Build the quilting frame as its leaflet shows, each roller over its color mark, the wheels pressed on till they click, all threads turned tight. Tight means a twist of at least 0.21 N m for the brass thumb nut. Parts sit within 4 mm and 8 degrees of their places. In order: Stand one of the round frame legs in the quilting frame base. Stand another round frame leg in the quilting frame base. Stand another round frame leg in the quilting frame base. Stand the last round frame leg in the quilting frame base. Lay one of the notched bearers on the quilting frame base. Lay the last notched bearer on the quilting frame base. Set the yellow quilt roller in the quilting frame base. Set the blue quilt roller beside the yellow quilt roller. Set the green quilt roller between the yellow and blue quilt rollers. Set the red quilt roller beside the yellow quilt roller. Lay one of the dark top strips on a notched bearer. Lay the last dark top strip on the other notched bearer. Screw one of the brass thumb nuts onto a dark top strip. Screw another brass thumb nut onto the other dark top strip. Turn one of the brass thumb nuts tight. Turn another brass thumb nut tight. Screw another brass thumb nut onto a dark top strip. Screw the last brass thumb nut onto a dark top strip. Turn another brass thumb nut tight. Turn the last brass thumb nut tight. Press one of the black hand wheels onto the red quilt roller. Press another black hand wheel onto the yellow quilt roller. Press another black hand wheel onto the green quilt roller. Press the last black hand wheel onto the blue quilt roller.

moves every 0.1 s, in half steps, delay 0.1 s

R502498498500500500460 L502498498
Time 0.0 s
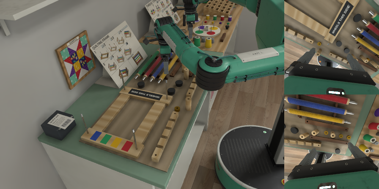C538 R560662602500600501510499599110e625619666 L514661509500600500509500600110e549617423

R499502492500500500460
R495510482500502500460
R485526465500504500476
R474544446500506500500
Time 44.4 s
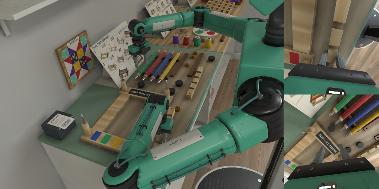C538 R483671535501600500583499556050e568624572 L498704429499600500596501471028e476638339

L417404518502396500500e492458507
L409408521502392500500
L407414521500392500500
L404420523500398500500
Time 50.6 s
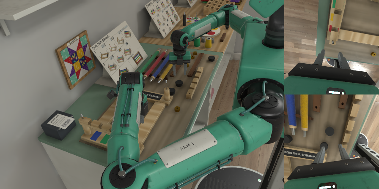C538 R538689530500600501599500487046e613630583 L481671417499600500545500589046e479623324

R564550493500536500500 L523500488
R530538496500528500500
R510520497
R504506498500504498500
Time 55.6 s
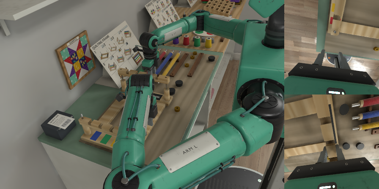C538 R496680514500600501545499589028e569629572 L487672414500600500546500589046e481623322

R502502498
R503502492
R499502492
R496500498
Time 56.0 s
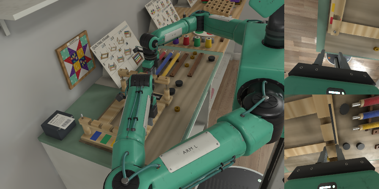C538 R497680513501600501545498589028e569630571 L487672414500600500546500589046e481623322

R502496502
R510496503
R506498502
R500500500
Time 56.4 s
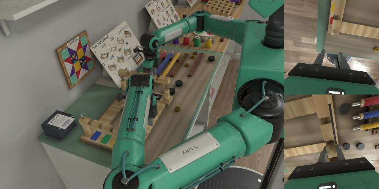C538 R497681514500600501545499589028e569630572 L487672414500600500546500589046e481623322

R500506498
R502512498
R502508500
hold
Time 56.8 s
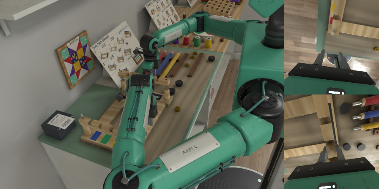C538 R497683513501600501545499589028e569631571 L487672414500600500546500589046e481623322

hold
hold
R502518500
R502536500
R502538500
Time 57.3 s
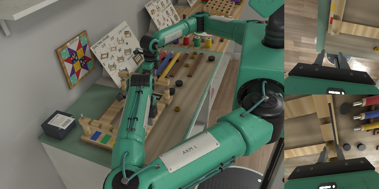C538 R497684514500600501545499589028e569632571 L487672414500600500546500589046e481623322

R502526500
R502514498
hold
hold
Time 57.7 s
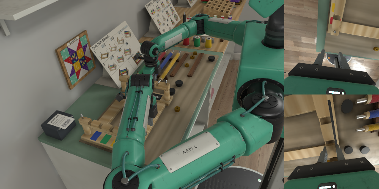C538 R496690514500600501545499589028e569634571 L487672414500600500546500589046e481623322

hold
R502502500500500500518 L502498500
hold
hold
hold
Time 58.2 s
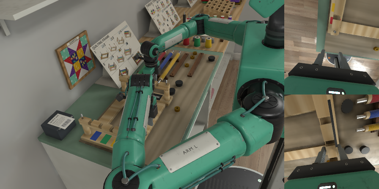C538 R496691514501600501545499589046e569635571 L487672414500600500546500589046e481623322

R502488498
R502474498
R504448506500508500491
R507420515500524500500
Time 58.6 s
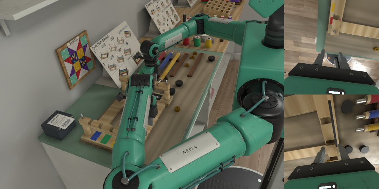C538 R496689513501600501545499589046e569634571 L487672414500600500546500589046e481623322

R517416541500542500500
R532436578500558500500
R542468605500564500500e579480534
R545498615500566500500e587490531
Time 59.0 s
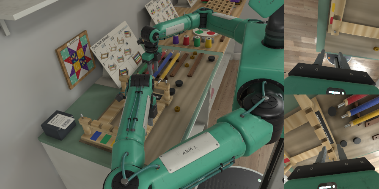C538 R500673523501600501569499572037e576627575 L487672414500600500546500589046e481623322

R545522613500566500500
R543534611500566500500
R542542609502566500500
R542550605502564500500
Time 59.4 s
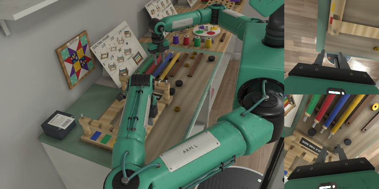C538 R509677548501600500596499529037e595627582 L487672414500600500546500589046e481623322

R537564593502566500500
R530574572502566502500
R519570545500558502500
R510552519500548500500
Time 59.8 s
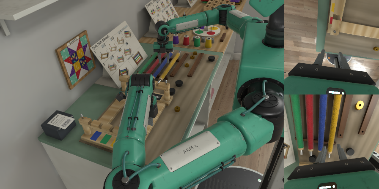C538 R516690568500600501598500480037e608630583 L487671414500600500546500589046e481623322

R502528502502532500500
R500510498502514500500
hold
R502498498
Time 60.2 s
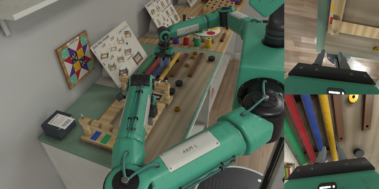C538 R517698571501600501590500456037e609632583 L487672414500600500546500589046e481623322

hold
R502506498
R502518496
R502532494498500500500e492506499
R502544494e492508499
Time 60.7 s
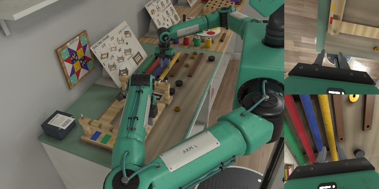C538 R517700571501600501590500456037e609633583 L487672414500600500546500589046e481623322

R502542496
R502534498
R500520498500500500463
R502508498
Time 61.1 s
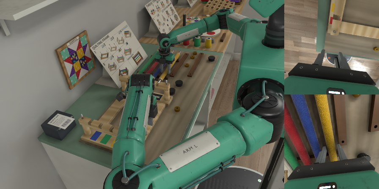C538 R517709570501600500590499456037e607635582 L487672414500600500546500589046e481623322

hold
hold
R502490498
R502474498
R502440496
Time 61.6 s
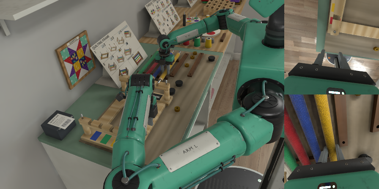C538 R517710570501600499590499456026e607635582 L487672414500600500546500589046e481623322

R499404492
R490382479
R479382458
R465398430
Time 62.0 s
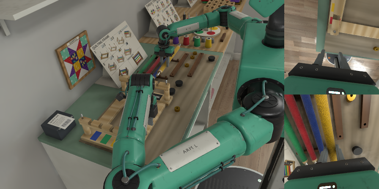C538 R516693569500600499590499455026e608631583 L487671414500600500546500589046e481623322

R453424407e425480492
R445452390
R441476382
R441492380
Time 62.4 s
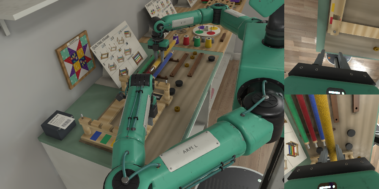C538 R507676550501600500589499455026e594627581 L487672414500600500546500589046e481623322

R441498380
R441498378
R443500380
R443500380
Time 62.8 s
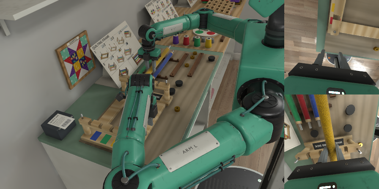C538 R494676524501600500590499455026e572629573 L487672414500600500546500589046e481623322

R443500382e399498434
R441498382
R441498382
R443500382
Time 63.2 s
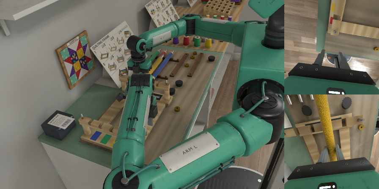C538 R481676498501600500590499455026e550629559 L487672414500600500546500589046e481623322

R443500382
R445498388
R448498392
R457500411500500500500
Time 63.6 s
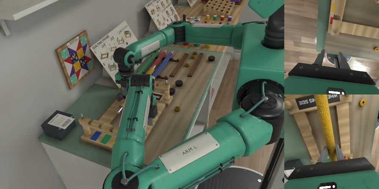C538 R468677472501600500590499456026e532629538 L487672414500600500546500589046e481623322

R473500442
R488498471
R497496492
hold
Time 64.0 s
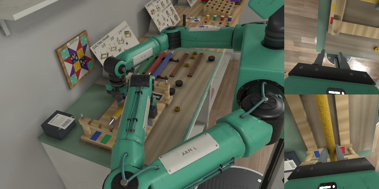C538 R461677457501600500590499456026e525629524 L487672414500600500546500589046e481623322

hold
R502498502
hold
hold
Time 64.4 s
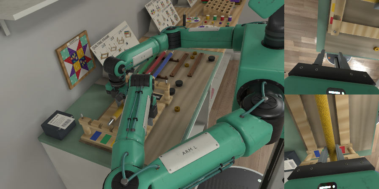C538 R461677457501600500590499456026e525629524 L487672414500600500546500589046e481623322

R504498504
hold
R502496504
hold
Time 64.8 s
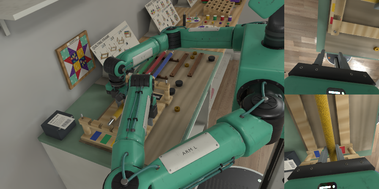C538 R461677457501600500590499456026e525629524 L487672414500600500546500589046e481623322

hold
R504504506504500498500
R505510510508500495500
R505514508508500497500
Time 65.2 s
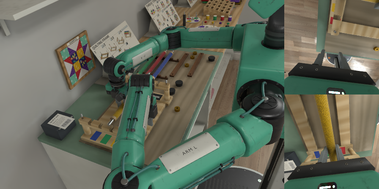C538 R461678458502600502590499456026e525629524 L487672414500600500546500589046e481623322

R504516504506500498500
R504518502
R502516500
R502512498
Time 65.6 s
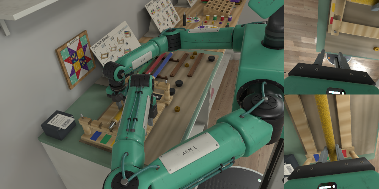C538 R461683459503600505590499456026e524630523 L487672414500600500546500589046e481623322

R502510498
R502510498500500502500
R502510500498500502500
R504510502496500502500
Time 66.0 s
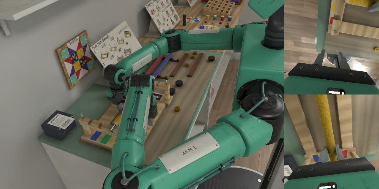C538 R461686458502600504590500456026e524632522 L487672414500600500546500589046e481623322

R504508504
R504504504498500500500
R502502502
hold
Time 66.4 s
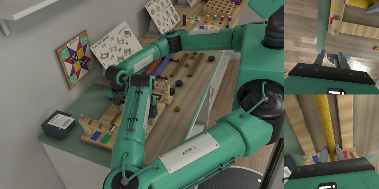C538 R461688458502600501590499456026e525634524 L487672414500600500546500589046e481623322

hold
hold
R504498502500500502518
hold
hold
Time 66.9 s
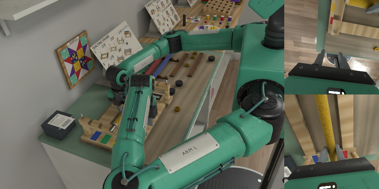C538 R461688458501600501590500456039e526634524 L487672414500600500546500589046e481623322

hold
R502490500
R502474502
R509452515500500500493
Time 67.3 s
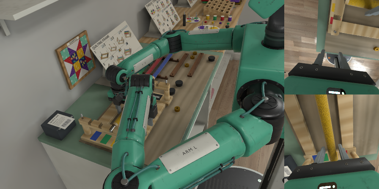C538 R461687458501600501590500456044e526634524 L487672414500600500546500589046e481623322

R519434541
R530436572
R540458601
R547484617
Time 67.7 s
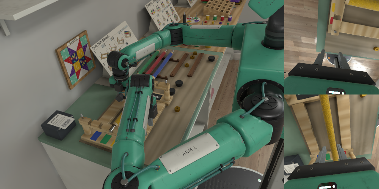C538 R465675469500600501590500456037e529628533 L487672414500600500546500589046e481623322

R549500621
R549508621
R547510619
R549510621
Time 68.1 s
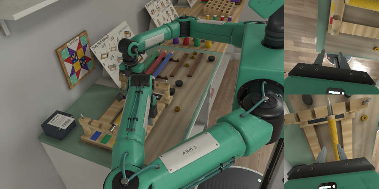C538 R475675496501600501590500456037e544628553 L487672414500600500546500589046e481623322

R549512617
R549512619
R547510619
R547510619
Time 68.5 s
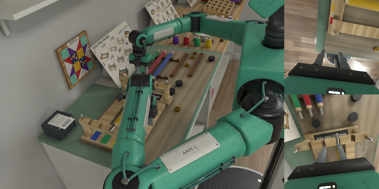C538 R485678522501600501590499456037e562629568 L487672414500600500546500589046e481623321

R547512617
R549512619502500502500
R549512617
R547518617
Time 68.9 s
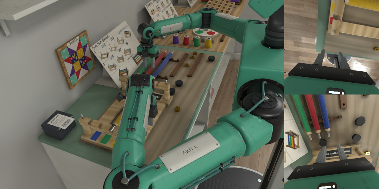C538 R494681548500600501590500456037e580629577 L487672414500600500546500589046e481623322

R545528615
R542542603e547506510
R534560584e533510506
R524564554
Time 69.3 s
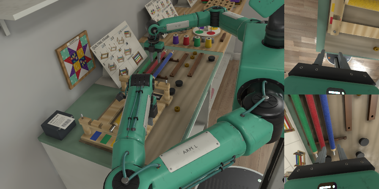C538 R503689572501600500590500456037e595630581 L487671414500600500546500589046e481623322

R514552525
R502528504
R500510498
hold
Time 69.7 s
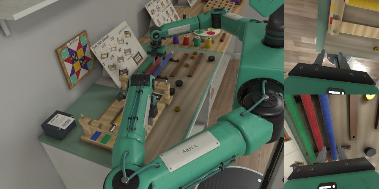C538 R505699577501600501590500456037e598633581 L487672414500600500546500589046e481623322

R502498498
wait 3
R500496496
R500494494
hold
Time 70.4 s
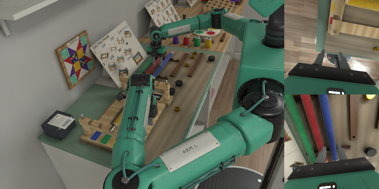C538 R505699577501600501590500456037e598633581 L487672414500600500546500589046e481623322

hold
hold
R502512496
R502528496
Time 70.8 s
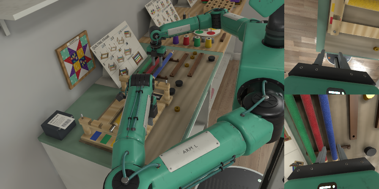C538 R505699577500600501590500456037e598633581 L487672414500600500546500589046e481623322

R504542496
R504548496
R502542496
R502530498500500500463
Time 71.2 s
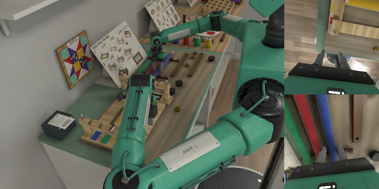C538 R505708576501600501590500456037e597636581 L487672414500600500546500589046e481623322

R502514500
hold
hold
R502498498
R502482498
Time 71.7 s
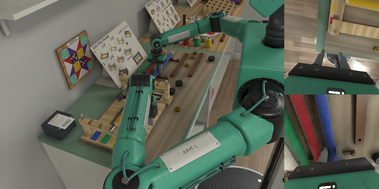C538 R505711576500600501590500456026e597638580 L487672414500600500546500589046e481623322

R502460498
R500420496
R495390486
R481380467
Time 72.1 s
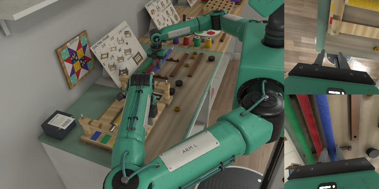C538 R505699576500600500590500455026e598635581 L487672414500600500546500589046e481623322

R466388446e458464495
R448412424e433474487
R435438405e416484478
R430466393e408492471
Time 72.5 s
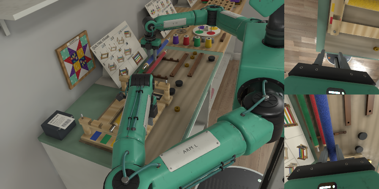C538 R496678563500600501589500455026e590628580 L487672414500600500546500589046e481623322

R427484389500500500500
R427496387
R427498389
R427500387
